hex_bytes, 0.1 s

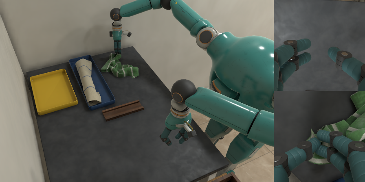R -113 867 1312, 1 100 -8, -2 -8 -100, 0, tips 0 -7 145, 12 4 147, -12 0 145. L 135 726 538, -1 100 0, -91 -1 -42, 24, tips 0 21 145, 12 -20 147, -12 -20 147. Base. Camera 932, 0 67 74, 100 0 0

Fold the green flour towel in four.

800800800800800800FFF800800800800800800800800800800800800800800800CFC800800800800800800800800800800800800
